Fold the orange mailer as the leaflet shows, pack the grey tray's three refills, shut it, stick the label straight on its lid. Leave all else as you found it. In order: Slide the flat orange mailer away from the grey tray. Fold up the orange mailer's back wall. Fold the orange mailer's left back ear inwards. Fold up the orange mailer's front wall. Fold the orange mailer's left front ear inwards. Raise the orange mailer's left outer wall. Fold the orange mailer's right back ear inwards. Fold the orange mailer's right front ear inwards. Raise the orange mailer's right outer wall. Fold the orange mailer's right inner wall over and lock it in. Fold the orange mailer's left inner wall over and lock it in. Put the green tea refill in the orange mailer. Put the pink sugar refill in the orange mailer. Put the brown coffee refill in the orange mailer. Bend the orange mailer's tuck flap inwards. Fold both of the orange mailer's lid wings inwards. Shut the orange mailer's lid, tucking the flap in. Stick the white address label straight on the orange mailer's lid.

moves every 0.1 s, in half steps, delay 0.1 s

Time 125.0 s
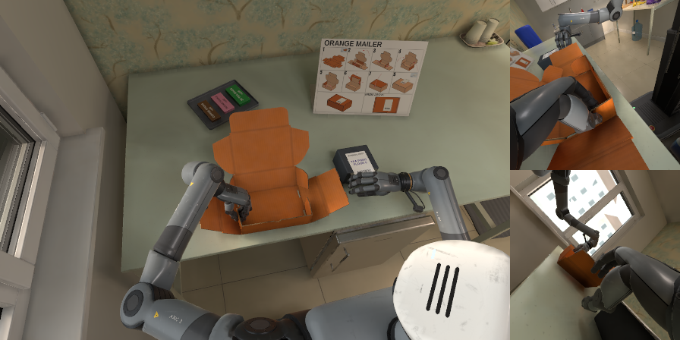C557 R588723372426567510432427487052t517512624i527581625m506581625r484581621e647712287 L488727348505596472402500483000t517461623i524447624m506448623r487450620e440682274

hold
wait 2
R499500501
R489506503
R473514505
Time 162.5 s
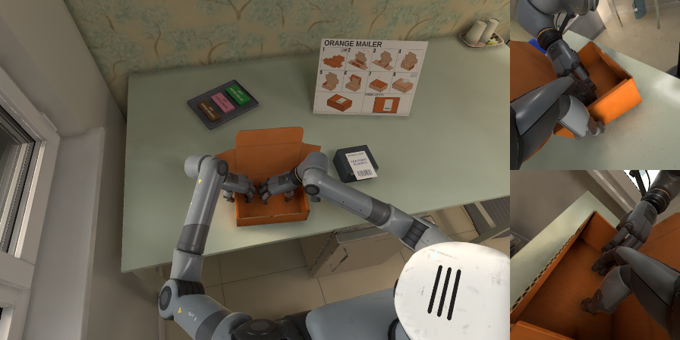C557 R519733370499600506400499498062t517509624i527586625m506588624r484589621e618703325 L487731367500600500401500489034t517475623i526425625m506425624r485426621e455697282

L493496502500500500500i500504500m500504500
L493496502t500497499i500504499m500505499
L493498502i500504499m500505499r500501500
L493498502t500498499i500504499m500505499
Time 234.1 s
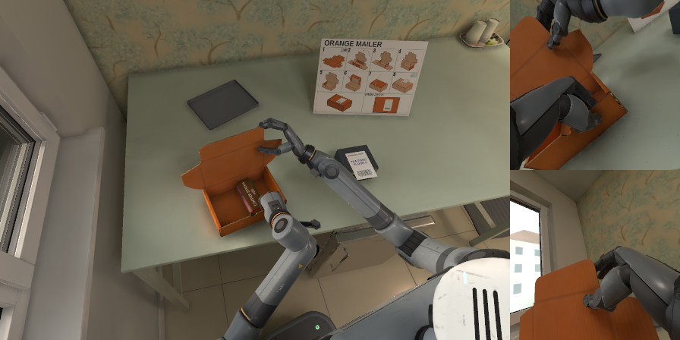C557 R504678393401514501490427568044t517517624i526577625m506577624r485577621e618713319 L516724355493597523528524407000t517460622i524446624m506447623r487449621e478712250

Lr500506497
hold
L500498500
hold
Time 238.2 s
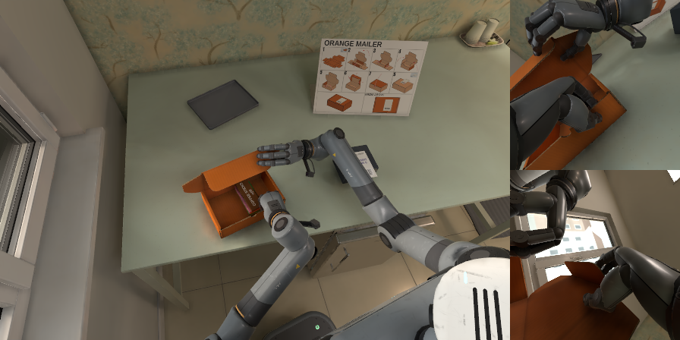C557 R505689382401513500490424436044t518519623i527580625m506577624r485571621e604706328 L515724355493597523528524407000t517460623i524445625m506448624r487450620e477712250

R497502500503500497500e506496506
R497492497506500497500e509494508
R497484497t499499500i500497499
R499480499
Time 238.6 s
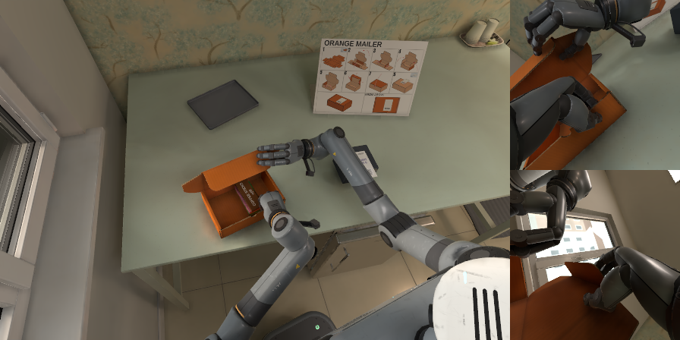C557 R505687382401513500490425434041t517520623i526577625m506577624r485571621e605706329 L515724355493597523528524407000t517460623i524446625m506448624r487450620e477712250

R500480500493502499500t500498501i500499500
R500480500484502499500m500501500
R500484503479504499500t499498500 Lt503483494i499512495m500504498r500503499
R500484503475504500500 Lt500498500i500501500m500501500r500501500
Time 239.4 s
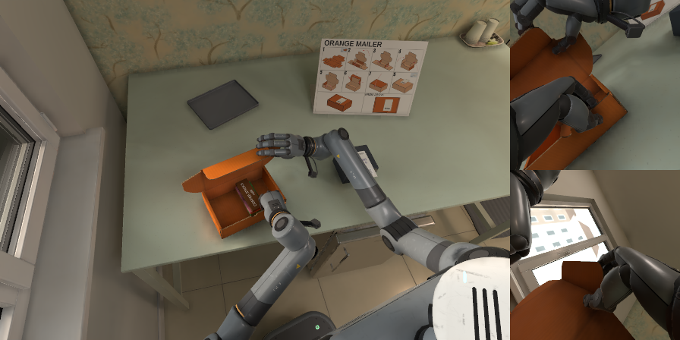C557 R505680383401514501487409460044t517517623i526576625m506577624r485571621e607709325 L516722355493597523528524407002t517463623i524443625m506446624r487449621e477712251

R521500521472506495500 L449442472501500496500t500508500i501493500m500491501r499493499e466484478
R516500518469506492500 L426464464503498486500t500511500i501490500m500488501r499488500e464488440
R509500514467508490500 L410484457505498477500t500509501m500490501
R506498511466508492500i500499500 L403492456507496470500m500494500r499490501
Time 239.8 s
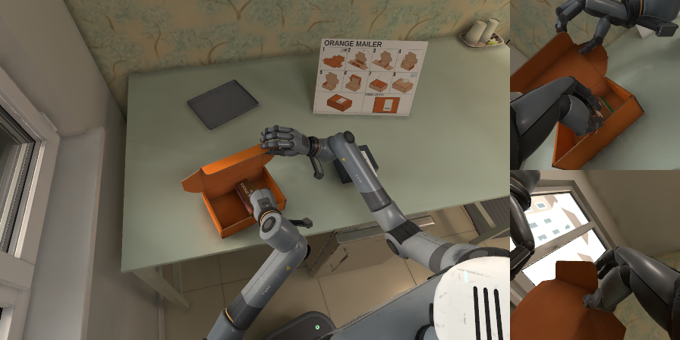C557 R509680387402519501481403482045t517517623i526577625m506577624r485577621e612710324 L504712349500597525530524408019t517471623i525435624m506436624r486439620e470709239

R506500511466508492500e534500500 L405494457507496467500i500498500
R506502514466508492500 L408496460508496469500t500501500
R509502517465508491500 L406496464508496469500
R509502517465508491500 L405494471507496467500
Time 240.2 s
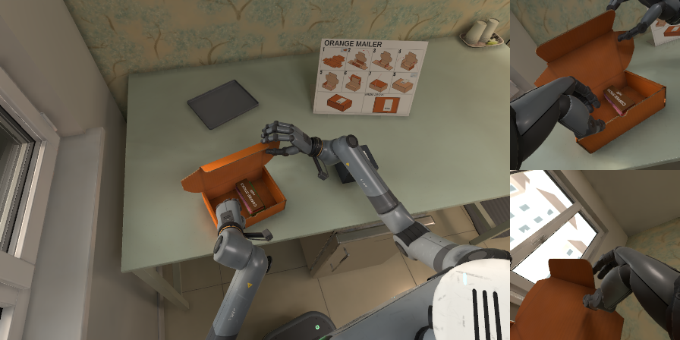C557 R510681390403526501474404509044t517516623i526577625m506577624r485577621e619710324 L484711340522593530538521410025t517474624i525432624m506432624r486432621e468705219

R507504515466508492500 L402488480508496466500
R507506515466508492500 L402484494508496466500
R507506515465508491500 L402482505508496466500
R507506515465508491500 L403480514508496466500
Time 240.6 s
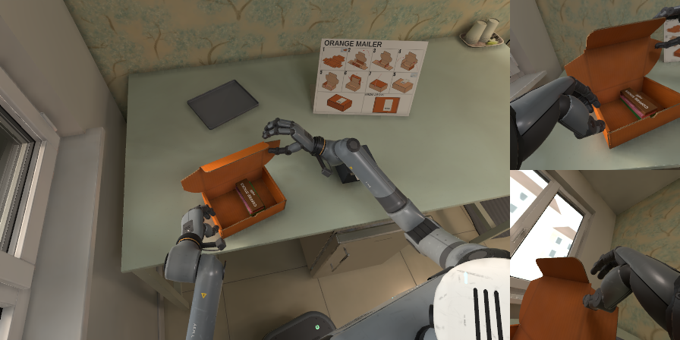C557 R511682393406533498469411534044t517516623i526577625m506577624r485577621e628705328 L464708337543583537545516412026t517474624i525432624m506432624r486432621e465701213

R507508515465508491500e564434546 L408480520508496466500
R507506513465508491500 L414476528508496466500
R506506511467508490500 L424476543508496466500
R509508511466506492500 L441476563507496467500
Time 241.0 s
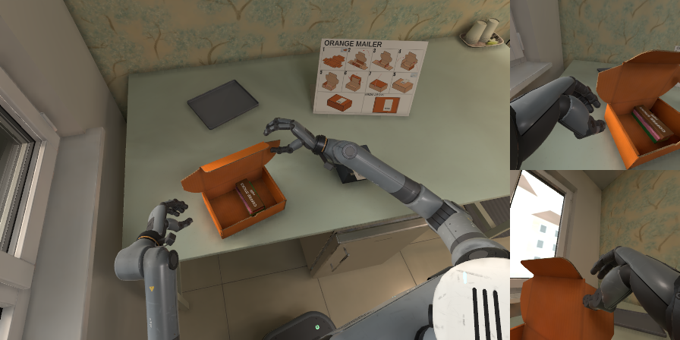C557 R512683395408539494465426558044t517516623i526577625m506577624r485577621e642685340 L445703343561567543550509414026t517474624i525432624m506432624r486432621e460699223

R513512518465508491500 L460476575508496469500
R514514520465510491500 L481476582508496469500
R514512517465510491500t500505500i500495500m500495500r500495500 L512480579505496474500
R511516508465508491500 L552484564
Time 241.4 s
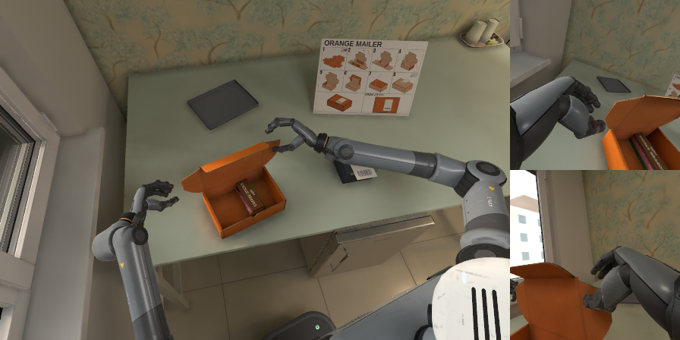C557 R514686399410542489465446576044t517516623i526576625m506577624r485577621e644658349 L438697359574548547553501415026t517474624i525432624m506432624r486432621e458698240

R510512507466506489500i500495500m500495500r500495500 L563490542500498497500
R510512507466506489500t500504500i500495500m500495500r500495500 L540494516
R509512508465506491500m500495500r500496500
R509514508465508491500t500503500
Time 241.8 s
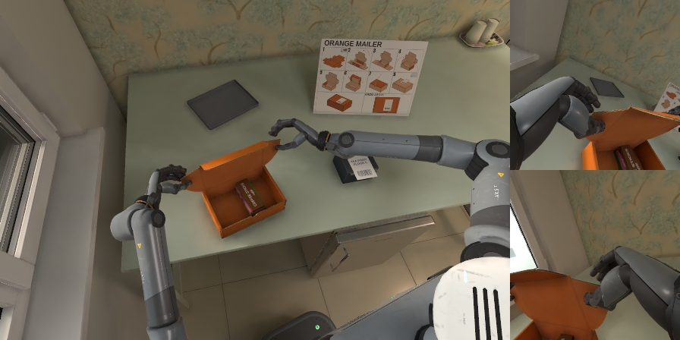C557 R517689400412544482467470589032t517522623i526570625m506571624r485571621e641644351 L448695367575546548554500416026t517474624i525432624m506432624r486432621e460699243

R507514507466508489500t500501500i500498500m500499500e468424505
R507514507466506489500t500508499i500495499m500498500e463428503
R509512506472506492500t500499500i500499500m500501500
R506506503486504495500t500505499i500498499m500498499
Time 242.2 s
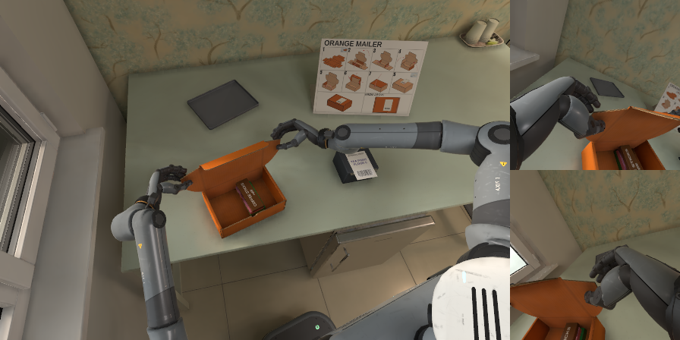C557 R518692402414545475470496595024t517527623i525566624m506568624r485569621e634631352 L447695366575546548554500416026t517474624i525432624m506432624r486432621e460699243

R503502500t500498500i500503500m500501500
hold
Rt500498501
hold
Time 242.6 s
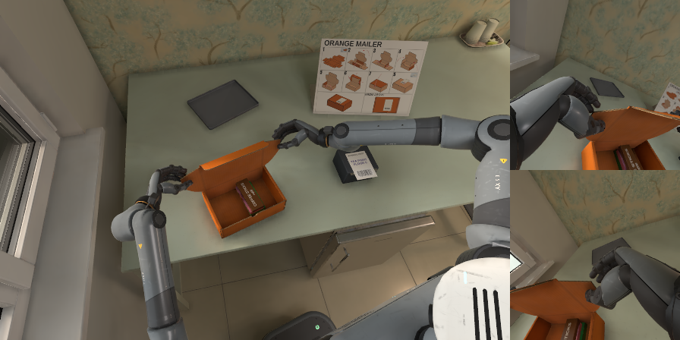C557 R519693402415545475472500596026t517525623i525568624m506568624r485569621e633629352 L447695366575546548554500416026t517474624i525432624m506432624r486432621e460699243

hold
R500498497
hold
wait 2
R499500499500488500500
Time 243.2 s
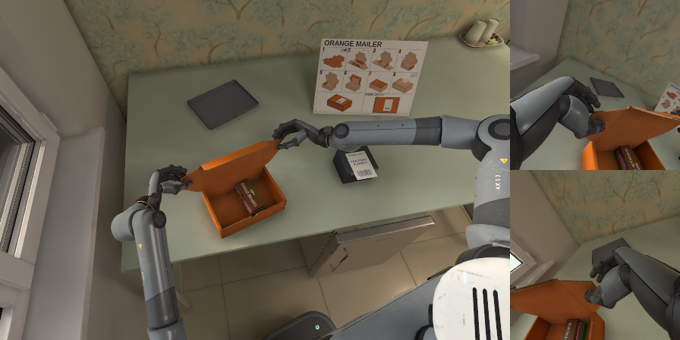C557 R519692402415546475472500596027t517525624i525568624m506568624r485569621e634629352 L447695366575546548554500416026t517474624i525432624m506432624r486432621e460699243

R496502496501478501500
R497502497501474501500
R499502499501474501500e521576501
R497500497501476501500
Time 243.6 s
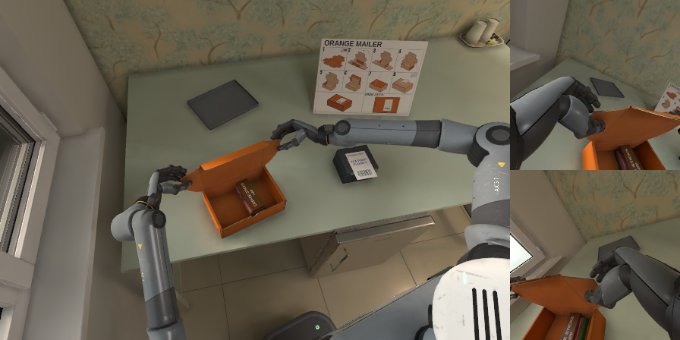C557 R518692401419546462457499590027t517525624i525568624m506568624r485569621e637641353 L447695366575546548554500416026t517474624i525432624m506432624r486432621e460699243

R500502497501478501500e507570498 Le500500500
R499498499503486503500
R501502499501494501500 L500500500
R499498499
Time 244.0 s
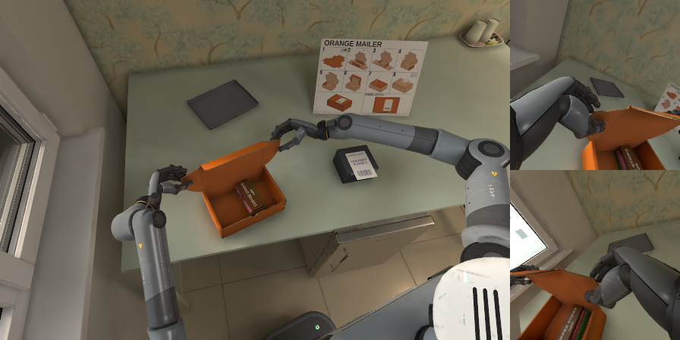C557 R518693400425546453446497584027t517525624i525568624m506568624r485569621e638651352 L447695366575546548554500416026t517474624i525432624m506432624r486432621e460699243

hold
hold
Re507520496
Re510538493
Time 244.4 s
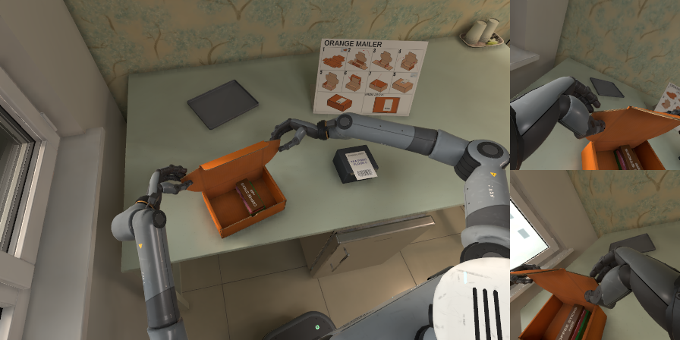C557 R518693400425546452445497584027t517525624i525568624m506568624r485569621e638652352 L447695366575546548554500416026t517474624i525432624m506432624r486432621e460699243

Re510550490
Re510554487
Re505560486
R499500499e500566483
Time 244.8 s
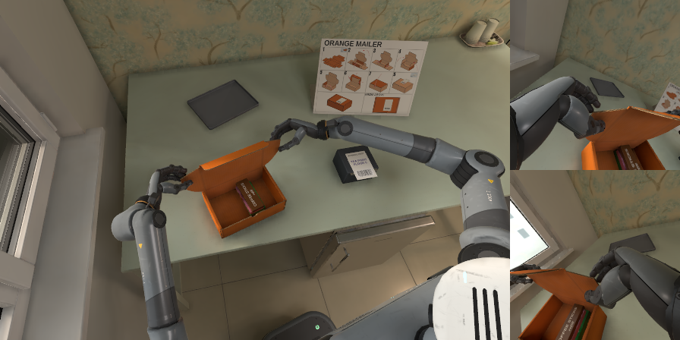C557 R518693400425546453445497584027t517525624i525568624m506568624r485569621e640664350 L447695367575546548554500416026t517474624i525432624m506432624r486432621e460699243

R499502499e494572480
Re488576478
R499500499e480576475
Re471578472
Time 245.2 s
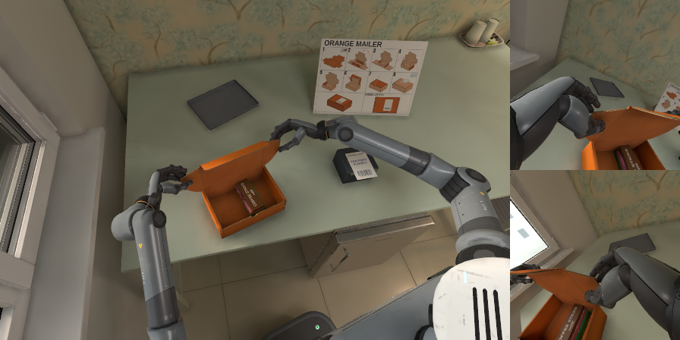C557 R518693400425546453445497584027t517525624i525568624m506568624r485569621e638679345 L447695366575546548554500416026t517474624i525432624m506432624r486432621e460699243

Re463576469
R501502499e469558475
hold
hold
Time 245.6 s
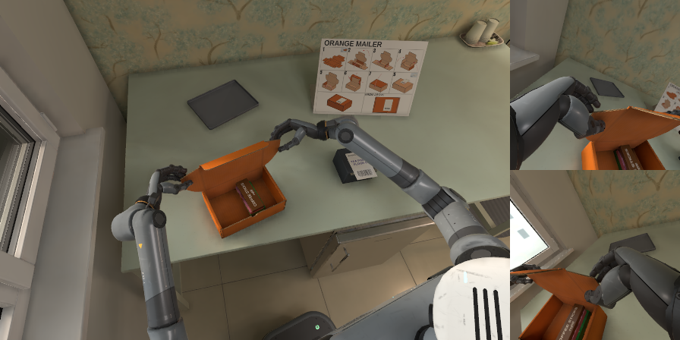C557 R518693400425546453446497584027t517525624i525568624m506568624r485569621e632691340 L447695366575546548554500416026t517474624i525432624m506432624r486432621e460699243

hold
R497500497501506501500t500506500i500497500m500495500r500495500 L503500497504502501500t500495500i500504500m500505500r500505500
R496502496503510503500 L504500493507504504500
R494502494504512501500t500506500i500496500m500495500r501494500 L504502490507504504500t500495500i500504500r500505500
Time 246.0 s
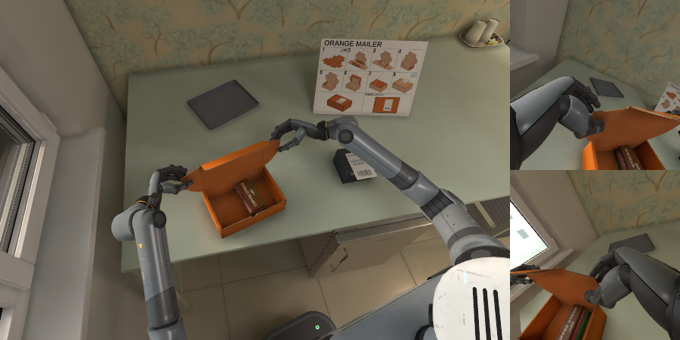C557 R518693400423546455448496585023t517528624i525567624m506566624r486566621e633692339 L448695366575546548553502415022t517472624i525434624m506435624r486434621e460700242

R494500494506512503500t500505500i500496500m500495500r501494500 L504502490507504504500t500496500i500504500m500505500r500505500
R494500494506512503500t500505500m500495500r501494500 L506502491507504504500t500496500i500504500m500505500r500505500
R496502493504510504500t500505500i500496500m500495500r501494500 L507502493507502504500t500496500i500504500m500505500r500505500
R496500496503506503500t500505500i500496500m500495500r501494500 L504500496504502501500t500496500i500504500m500505500r500505500
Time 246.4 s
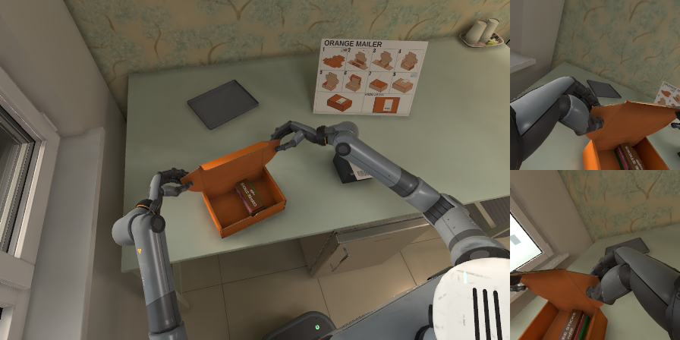C557 R517693399419546464455492589011t517534624i525562624m506560624r486559621e635694337 L449695364575546548551508414011t517467624i525439624m506441624r486441621e461701240

R499500499t500505500i500496500m500495500r501494500 Lt500496500i500504500m500505500r500505500
Rt500505500i500496500m500495500r500495500 Lt500496500i500505500m500505500r500506500
Rt500505500i500496500m500495500r500498499 Lt500496500i500505500m500505500
Rt500500499i500496500m500499500 Lt500495500i500505500m500500499
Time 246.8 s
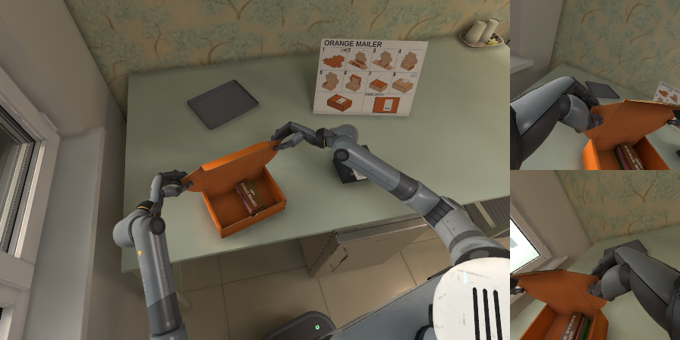C557 R516693399418545466457491590002t517538624i524558624m506555625r487554622e635695336 L449695364575545549550509414002t517463624i524444625m506446625r487447621e461701240

R500500497500504500500t500500499i500496500m500500499 L501500499500498500500t500496499i500501499m500501499
R501502493501514501500i500495500 L504502496501486501500t501489496i500505498m500503498r500503499
R504502487504524501500t500508498i500499499m500497499 L507504490503474503500t502481492i499509496m500506498r500504498
R505500480504532501500t501516495i500496497m500495498 L510502484504466504500t502480491i499510495m500507497
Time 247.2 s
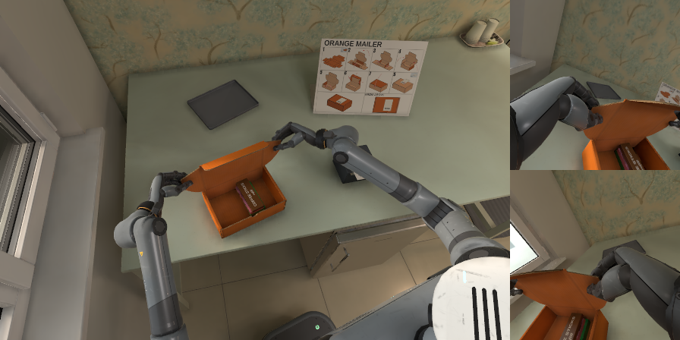C557 R516693399415545471463490592001t517537624i524554625m506554624r487553621e635699333 L449696364571545554556510418000t517461624i524446624m506446624r487447622e463704236

R504500479504536501500t502522492i499491496m500493498r500498499 L511502483504464501500t502480492i499510496m500507497r500505498
R501500484503532503500t503522491i499489495m500492496r500497499 L510502487503470500500
R500500489501526501500t503521492r500496498 L507502493501474499500
R498500490499524501500 L507504496501476499500
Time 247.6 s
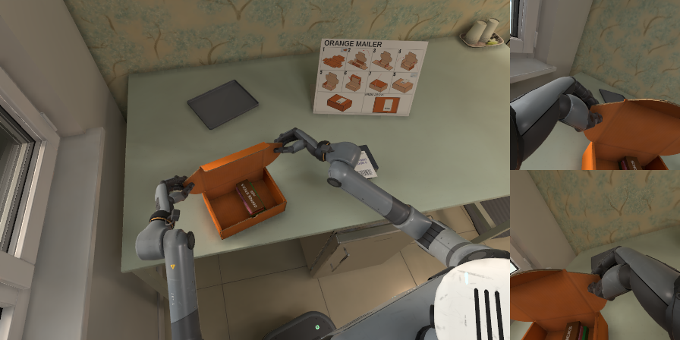C557 R517693396411544493486487598000t517540623i524555624m506554625r487555621e628711320 L451695361556545569573513433000t517461623i524446624m506447624r487447622e472711232

R500500489499524501500i499490496 L508504494500476497500
R498500484497528500500 L513506490499472496500
R497500480497534500500e446532444 L515506490499468496500
R494502477496536501500e451524450 L518508490497466494500
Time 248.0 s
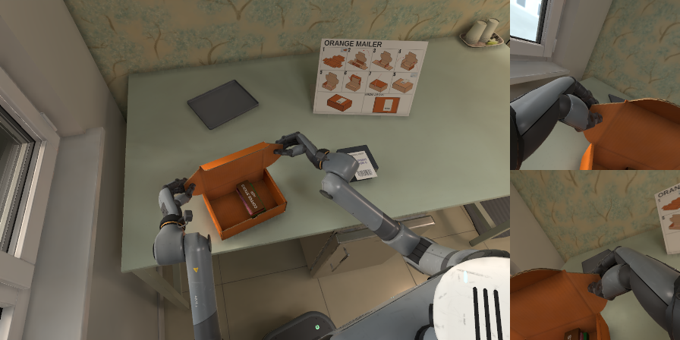C557 R518693394411544510505488599000t516541624i524555624m506554625r487555621e619718310 L452695360543544579584512448000t517460623i524446624m506447625r487447622e486718234

R493502476494536503500e459516462 L520508491497466494500e575526517
R488502478494536503500e463510472 L523508494498466493500e564518512
R486502478494534503500e466504483 L524510495498466493500e558512512
R483500478496528501500e472502489 L524510498498472493500e550508512
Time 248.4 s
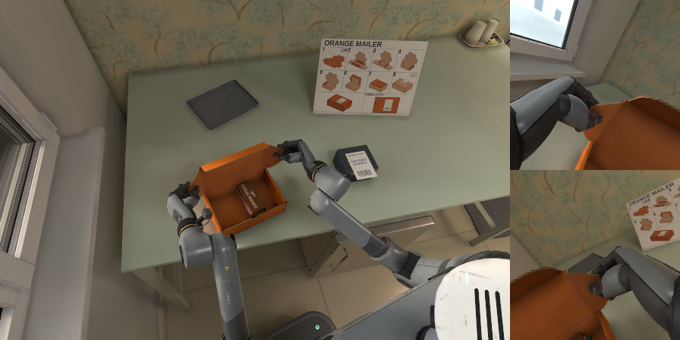C557 R518693390416543532531491595000t516541624i524555624m506555625r487555621e612720303 L456695358523543587595509470000t517460623i524446624m506447625r487447622e500722236

R481500479499520501500e476500496 L525508503499480496500e535506509
R480500480499514501500e482498502 L526508505499486496500e524504507
R479502482499510501500e486496506 L526508508500488497500e518502507
R479502485499510501500i499488495m500491496r500499500e487496510 L523508511499490499500e513500507
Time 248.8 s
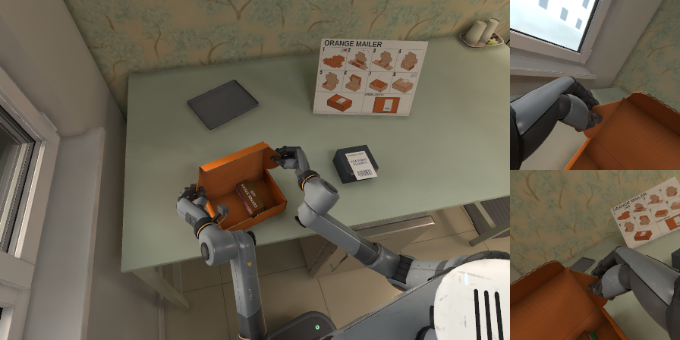C557 R515693386421543543545493589000t517541624i524556625m506554624r487552620e608720303 L460695357511543590599507485000t517460623i524445624m506447624r487450621e505723238

R477500486497508500500t502515494i499490496m500494497e486494511 L523508511499492499500t501485494i499509496m500504498r500501499e507500507
R480502483492504500500t500505498i500496499m500498499r500501500e486494511 L523510508497496492500t500495499i500503499m500501500r500499500e500500506
R480504480487500502500t499500500i500499500m500501500e490496510 L523512505494500486500t499500500i500501500m500499500e492500506
R480502480490494502500t499499500i500500499r500502500e499496513 L523510505494506489500t499501500i500500499m500499500r500497501e482498499
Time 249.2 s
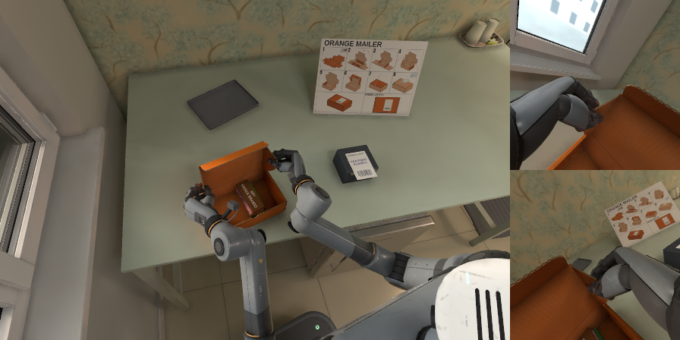C557 R513693383424544547551497586001t517540624i525558625m506556625r487552620e606719305 L464695358506543590600504491000t518462624i524443625m506446625r487451620e506723239

R477502483494488500500i500498499e509494517 L523510508496510496500t499499499i500502499m500501499r500499501e474496492
R479502488497484500500t500501500i500497499m500498499r500502500e517494522 L521508510496514499500t500499499i500503499m500501499r500498500e469496489
R480502489500482500500t500501499i500497499m500499498r500503500e520494522 L520508511499518499500t500500499i500502499m500500499r500497500e464496488
R480504489500480500500t500495498i500501498m500505498r499509501e520496517 L521508512499520499500t499505499i500497499m500492499r499489500e467494488
